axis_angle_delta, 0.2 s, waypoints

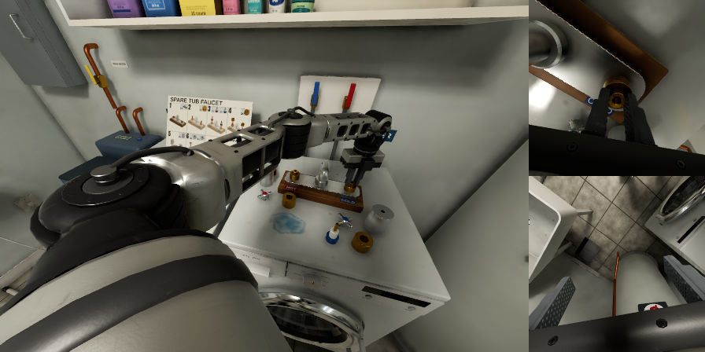R 358 -310 420, 0 0 -100, 0 100 0, 110. L 613 279 82, 0 0 -100, 84 -55 0, 19. Base. Head 55 38. Camera 90 70 474, 46 64 -61, 82 -58 0

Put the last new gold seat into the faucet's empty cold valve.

right position: 0.0 0.0 0.0
left position: 0.0 0.0 -0.5; rotation: 0.93 -0.35 -0.10 0.1; gripper: 0.0
base: 0.0 0.0 0.0
